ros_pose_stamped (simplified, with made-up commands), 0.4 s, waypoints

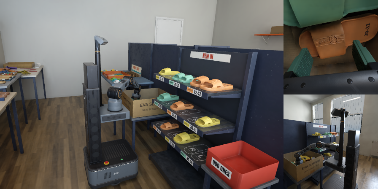R 447 430 632, -20 -5 -98, -95 -24 21, 84. Base. Camera -403 -1671 1375, 39 88 -27, 92 -40 3
pose: {position: {x: 0.4467, y: 0.4303, z: 0.6317}, orientation: {x: 0.785, y: -0.610, z: -0.065, w: 0.084}}
gripper: {position: 0.0840}
base: {forward: 0.0000, left: 0.0000, turn_left: 0.000}

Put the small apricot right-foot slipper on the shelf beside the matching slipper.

pose: {position: {x: 0.4422, y: 0.4293, z: 0.6104}, orientation: {x: 0.785, y: -0.610, z: -0.063, w: 0.087}}
